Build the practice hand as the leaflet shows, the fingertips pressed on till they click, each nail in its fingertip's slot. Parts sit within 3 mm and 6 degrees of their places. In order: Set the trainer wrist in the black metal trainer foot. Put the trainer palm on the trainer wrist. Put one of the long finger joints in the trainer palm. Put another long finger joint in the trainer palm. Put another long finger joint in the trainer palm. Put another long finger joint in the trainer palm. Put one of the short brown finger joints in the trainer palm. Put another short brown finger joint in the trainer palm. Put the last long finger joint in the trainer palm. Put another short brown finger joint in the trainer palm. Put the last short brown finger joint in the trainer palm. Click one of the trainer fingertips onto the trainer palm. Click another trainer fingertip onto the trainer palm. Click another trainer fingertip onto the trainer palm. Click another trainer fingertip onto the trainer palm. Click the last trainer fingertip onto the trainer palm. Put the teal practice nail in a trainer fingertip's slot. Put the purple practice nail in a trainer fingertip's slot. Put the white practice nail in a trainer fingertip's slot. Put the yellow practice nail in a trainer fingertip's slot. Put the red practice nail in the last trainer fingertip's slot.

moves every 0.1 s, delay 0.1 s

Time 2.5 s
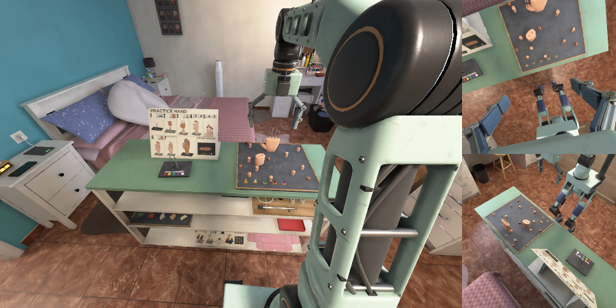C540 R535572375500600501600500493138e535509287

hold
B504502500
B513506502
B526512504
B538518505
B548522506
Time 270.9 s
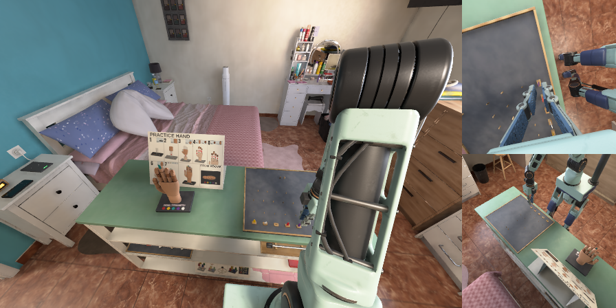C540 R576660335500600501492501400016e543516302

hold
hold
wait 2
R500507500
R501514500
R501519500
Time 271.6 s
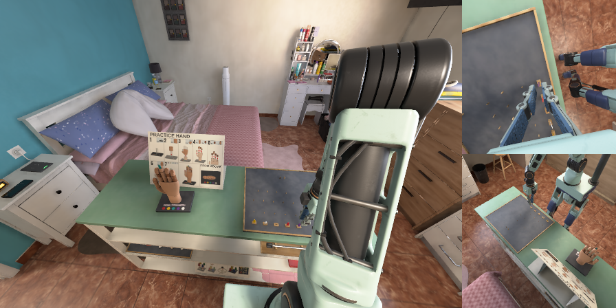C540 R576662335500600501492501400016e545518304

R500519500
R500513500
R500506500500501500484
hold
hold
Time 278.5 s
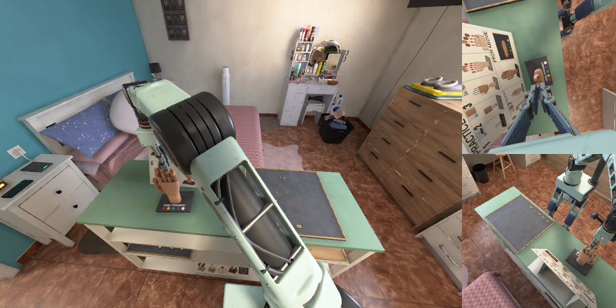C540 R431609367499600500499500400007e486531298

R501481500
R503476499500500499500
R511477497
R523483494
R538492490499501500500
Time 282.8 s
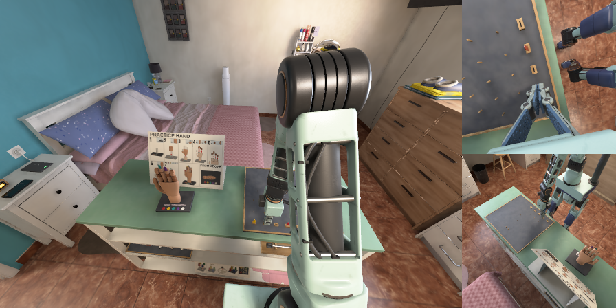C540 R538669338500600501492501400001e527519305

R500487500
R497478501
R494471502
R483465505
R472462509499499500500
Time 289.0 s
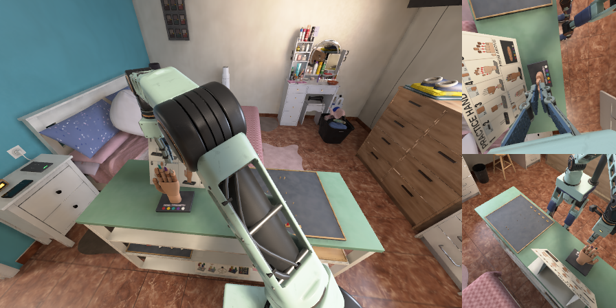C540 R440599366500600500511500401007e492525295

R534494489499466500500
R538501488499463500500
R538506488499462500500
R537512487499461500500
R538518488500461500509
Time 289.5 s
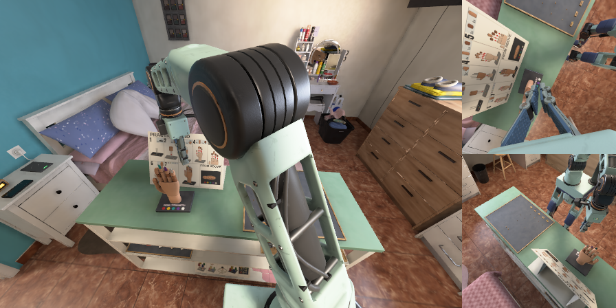C540 R458600360500600500567500426007e507514288

R538525488500462500500
R538530488499462500500
R538534488499461499500
R538537487500461500500
R537537487500462500500
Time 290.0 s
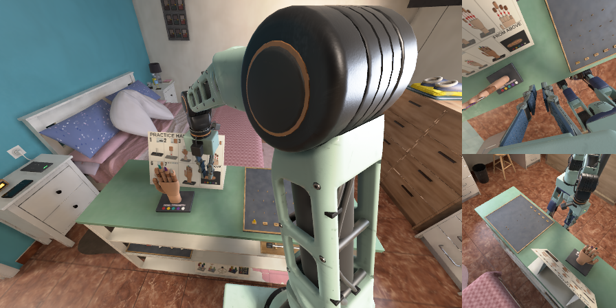C540 R479616354500600500600500490016e518509284

R539537487500461500500
R538536488500461500500
R538536488500462500500
R538538487500461499500
R538538487500461499500
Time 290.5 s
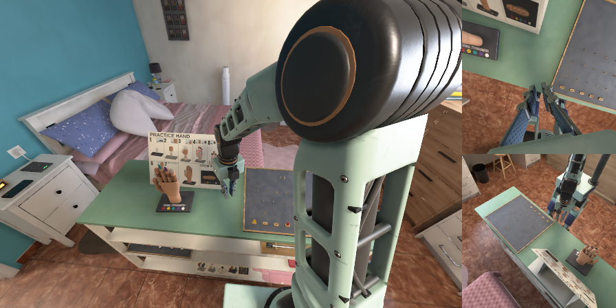C540 R500637347500600501580500559016e524509286

R538537487500461500500
R538536488500462500500
R532531489500467500500
R526526490500472500500
R518517494500480500500
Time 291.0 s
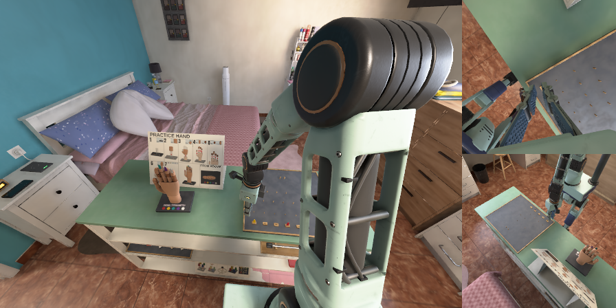C540 R521657340499600500520500598016e532513296

R512511497500488499500
R506506498500494499500
hold
hold
hold
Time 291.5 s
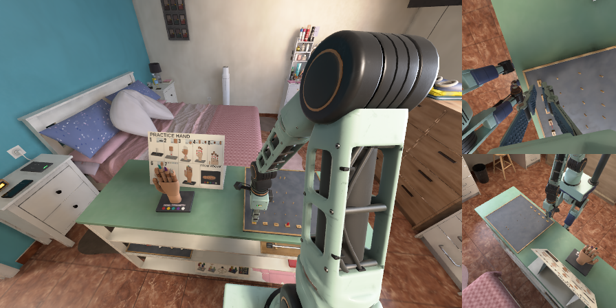C540 R524660339500600501508500600016e534514298

hold
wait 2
R500506501
R500513501
R500518501
R500518501
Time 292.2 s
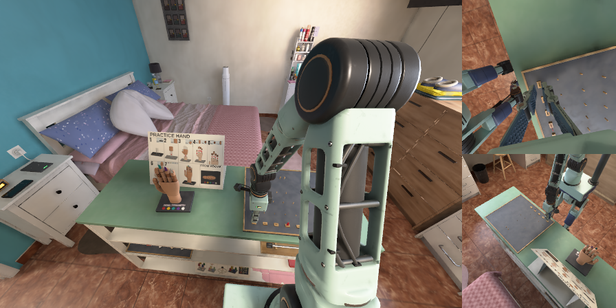C540 R524666340500600500508500600016e533516303

R500513500
R500507499500500500484
hold
hold
hold
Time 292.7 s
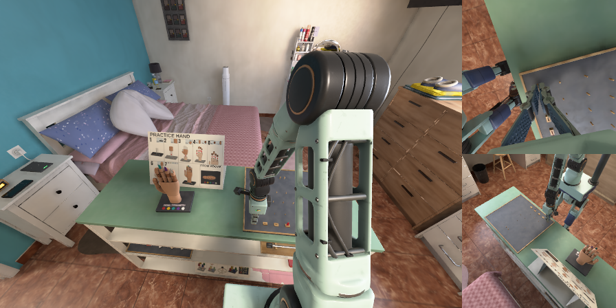C540 R524669340500600500508500600001e532519306

hold
hold
R500499500
R500494500
R500488500e500493489
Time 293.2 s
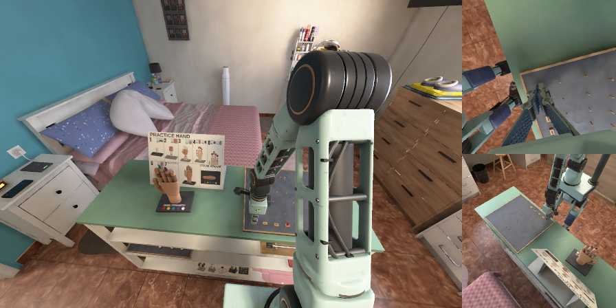C540 R524668340500600500508500600001e533518305

R498479501e500489483
R494472502e500486477
R484467505e496486475
R473464507499499500500e493488475
R464464510e491491479
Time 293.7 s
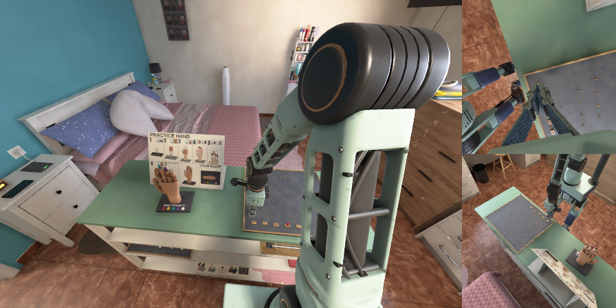C540 R517652342500600500508500600001e531511293

R459464511499499501500e490494483
R457465511500499501500e490495488
R455465512e491497492
R455465512500499500500
R455464512
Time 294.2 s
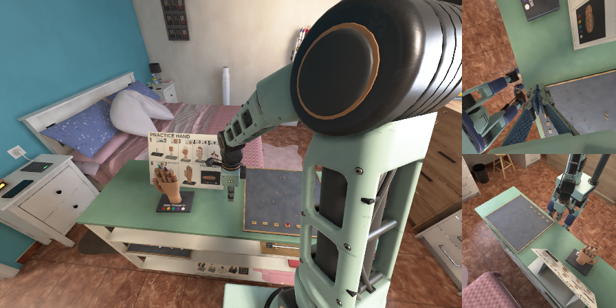C540 R493632347500600500506500600001e526509286

R457465511500499501500
R456465512500498501500
R455465512
R455466512500499500500
R455467512500499500500
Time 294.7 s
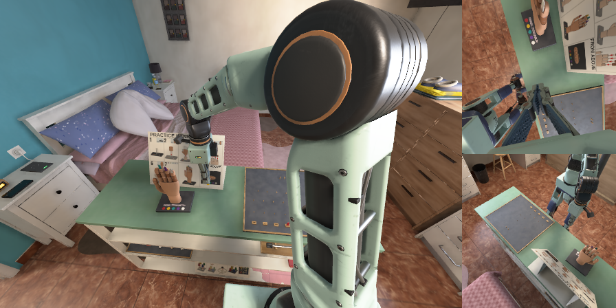C540 R469612353500600500504500600001e519511289

R455469512
R453471513500499501500
R451476513500498501500
R447483514
R445490514501499500500
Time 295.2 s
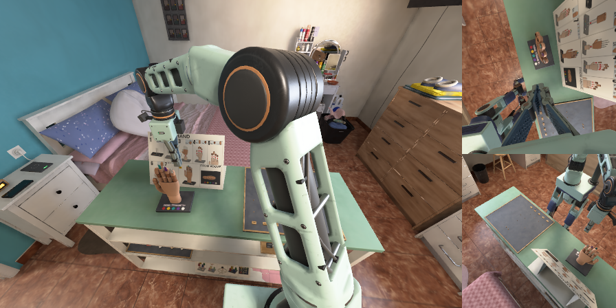C540 R443597360499600499502501600001e506520300

R448498514
R453504512
R463508510
R473511508
R485513505
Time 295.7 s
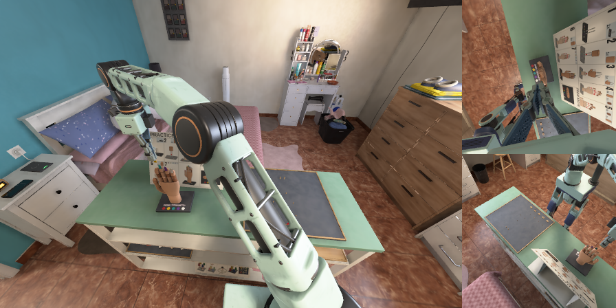C540 R420599365499600500501500600001e487539309

R494513502500499500500
R499507501
hold
R500501500
hold
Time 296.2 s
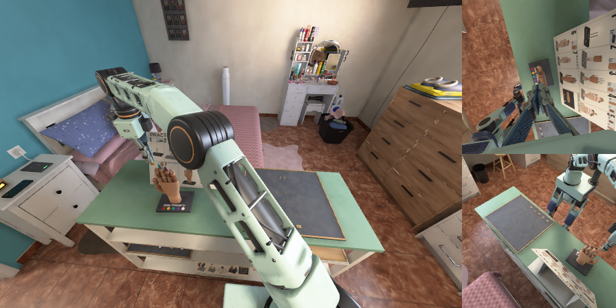C540 R419601366500600500500500600001e486541310

hold
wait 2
R500508501
R500516501
R500519501501501500500
R500517501
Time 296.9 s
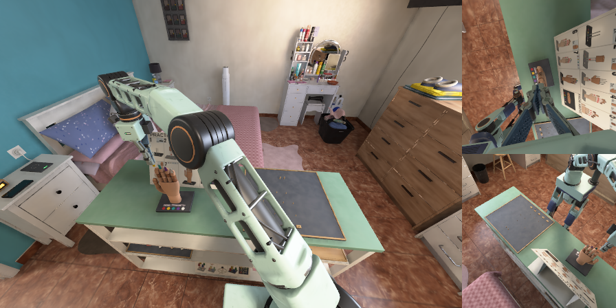C540 R419606366500600500500500600001e486540310

R500512500
R500508500
R500504500
R500503500
hold
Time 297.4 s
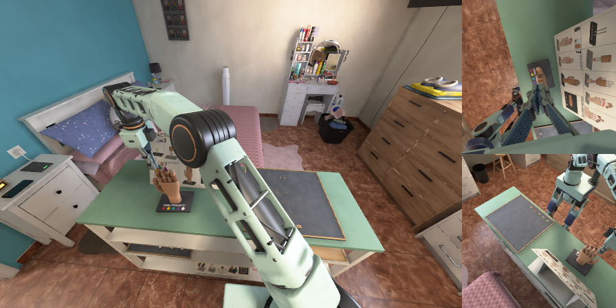C540 R419611366500600501501499600001e487540310

hold
hold
R500500500500500500510
hold
R500499500500500500506
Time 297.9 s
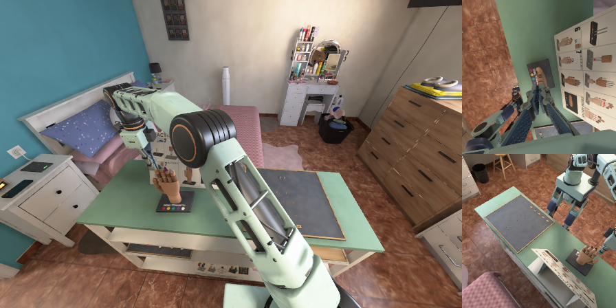C540 R419611366499600501501499600014e487540310

R500497502
R500496503
R500497502
hold
R500499500
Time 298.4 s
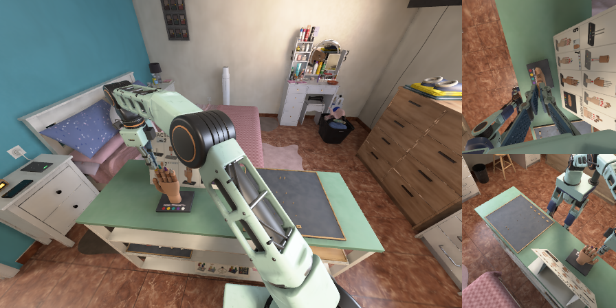C540 R419610367499600501501499600007e486541310

R500495500
R500489500
R501482500
R502477499499501500500
R509478498499506500500
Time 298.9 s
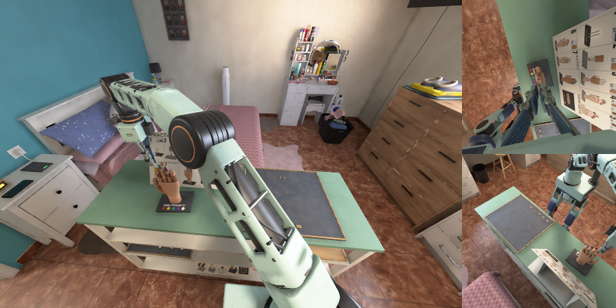C540 R419602367499600500502500600007e486541310

R520484496500513499500
R534490494500521499500
R545496491500528500500
R553503489500533500500
R557510487500536500500
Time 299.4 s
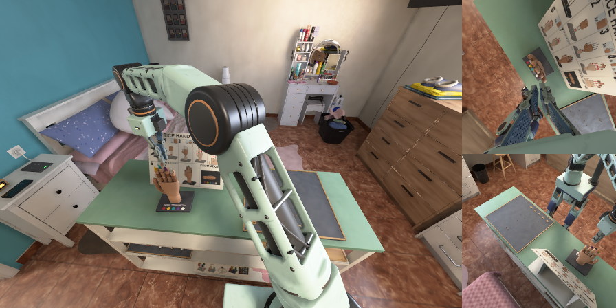C540 R442599362500600501550500587007e501523301

R556517487499536500509
R555522488499535499500
R553525489499534499500
R551525488499533499500
R553526488500533499500
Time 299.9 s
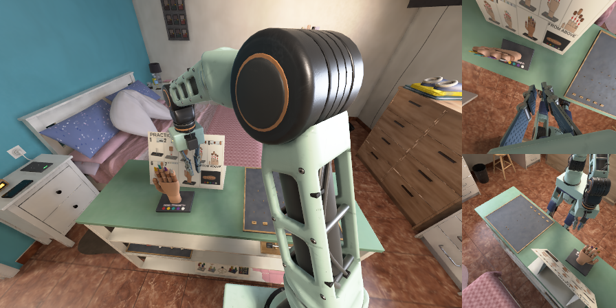C540 R469611356500600500590500543016e515512289

R551526489500533499500
R552527488500534499500
R551526489500532500500
R553527488500533500500
R552526488499533499500
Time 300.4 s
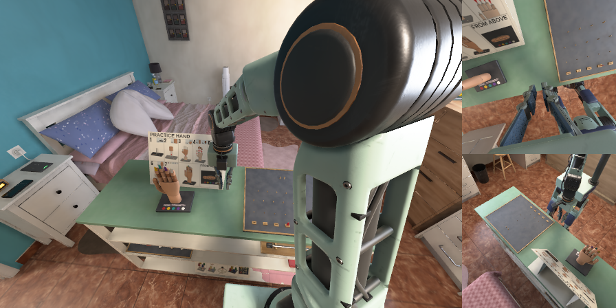C540 R497626350499600501598501481016e523508282

R550526489499533499500
R552527489500533499500
R552527488500533499500
R552527488500534499500
R552526489500533499500
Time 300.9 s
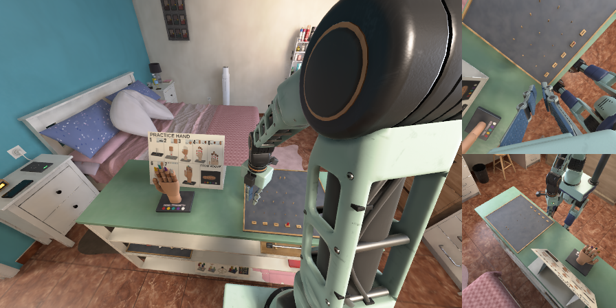C540 R526641344499600500567500426016e528508285

R551526489500532500500
R551526488500532499500
R551526488500533499500
R545523490500529499500
R539520492500525499500
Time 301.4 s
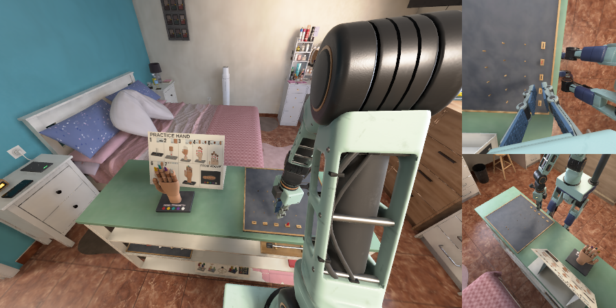C540 R553656339499600500512500401016e534512295

R528515494500518499500
R519510495500512499500
R511505497500507499500
hold
hold
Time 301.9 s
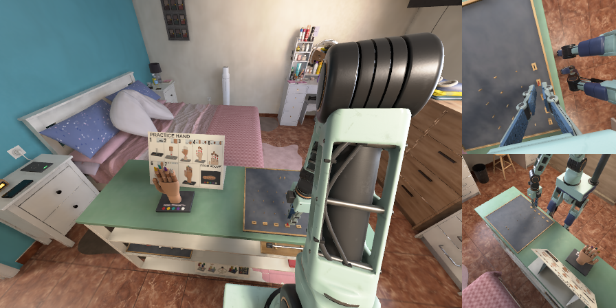C540 R563660336499600500491500400016e538515300

hold
hold
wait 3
R500507500
R501515500
R501519499
